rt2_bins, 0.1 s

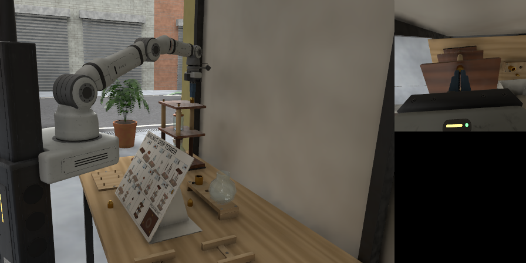R 801 55 1101, 0 -1 -100, -43 -90 1, 3. Base. Camera -592 -984 1293, 79 57 -22, 59 -81 3

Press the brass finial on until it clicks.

0 128 128 128 128 128 128 255 128 128 128
